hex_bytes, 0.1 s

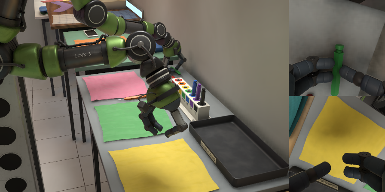R 47 486 724, 1 100 0, -79 0 61, 17, tips 0 -18 129, 12 17 131, -12 17 131. L 147 627 1486, 16 99 7, 90 -17 39, 7, tips 0 12 129, 12 -12 130, -12 -12 130. Base. Camera 634, 0 46 89, 100 0 0

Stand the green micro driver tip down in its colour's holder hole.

800800800800800800DCB800800800800800800800800800801800798800800800FFF800800800800800800800800800800800800
